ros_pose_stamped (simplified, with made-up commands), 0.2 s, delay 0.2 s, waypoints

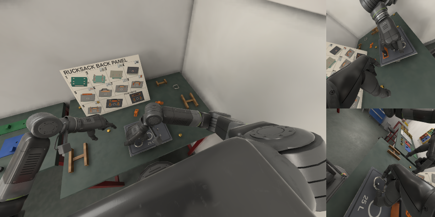R 274 20 901, 0 -1 -100, 3 100 -1, 25, tips 16 20 106, 16 75 108, 6 45 64, -10 42 58, -22 41 52. L 360 152 958, 0 0 -100, -27 96 0, 55, tips 15 1 125, 15 -94 126, 6 -44 74, -10 -40 66, -21 -39 59. Base. Head -23 55. Camera 58 -27 1465, 53 -22 -82, -39 -92 0
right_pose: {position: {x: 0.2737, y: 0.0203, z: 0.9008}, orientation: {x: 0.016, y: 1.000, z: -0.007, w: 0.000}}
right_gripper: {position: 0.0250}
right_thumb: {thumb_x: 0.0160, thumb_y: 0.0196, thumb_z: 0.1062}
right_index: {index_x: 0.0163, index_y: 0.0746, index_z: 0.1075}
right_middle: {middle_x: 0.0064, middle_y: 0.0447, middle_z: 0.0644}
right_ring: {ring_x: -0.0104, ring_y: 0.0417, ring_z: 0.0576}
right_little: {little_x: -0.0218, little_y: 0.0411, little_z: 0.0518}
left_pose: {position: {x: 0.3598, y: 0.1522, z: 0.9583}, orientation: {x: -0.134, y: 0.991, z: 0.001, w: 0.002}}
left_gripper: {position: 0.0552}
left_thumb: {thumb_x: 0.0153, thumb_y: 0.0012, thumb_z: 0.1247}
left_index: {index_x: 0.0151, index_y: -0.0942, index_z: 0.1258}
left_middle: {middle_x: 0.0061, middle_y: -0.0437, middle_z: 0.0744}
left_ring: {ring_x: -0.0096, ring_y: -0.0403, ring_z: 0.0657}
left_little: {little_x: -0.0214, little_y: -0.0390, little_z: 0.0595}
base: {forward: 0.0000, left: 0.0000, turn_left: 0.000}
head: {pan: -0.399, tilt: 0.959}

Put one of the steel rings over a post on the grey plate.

right_pose: {position: {x: 0.2736, y: 0.0206, z: 0.8907}, orientation: {x: 0.019, y: 1.000, z: -0.006, w: 0.001}}
right_gripper: {position: 0.0098}
right_thumb: {thumb_x: 0.0161, thumb_y: 0.0228, thumb_z: 0.1054}
right_index: {index_x: 0.0163, index_y: 0.0709, index_z: 0.1066}
right_middle: {middle_x: 0.0065, middle_y: 0.0448, middle_z: 0.0645}
right_ring: {ring_x: -0.0100, ring_y: 0.0415, ring_z: 0.0578}
right_little: {little_x: -0.0210, little_y: 0.0399, little_z: 0.0529}
left_pose: {position: {x: 0.3600, y: 0.1515, z: 0.9585}, orientation: {x: -0.129, y: 0.992, z: 0.002, w: 0.000}}
left_gripper: {position: 0.0550}
left_thumb: {thumb_x: 0.0156, thumb_y: 0.0009, thumb_z: 0.1243}
left_index: {index_x: 0.0152, index_y: -0.0939, index_z: 0.1258}
left_middle: {middle_x: 0.0061, middle_y: -0.0437, middle_z: 0.0745}
left_ring: {ring_x: -0.0097, ring_y: -0.0404, ring_z: 0.0651}
left_little: {little_x: -0.0211, little_y: -0.0391, little_z: 0.0589}
head: {pan: -0.386, tilt: 0.959}
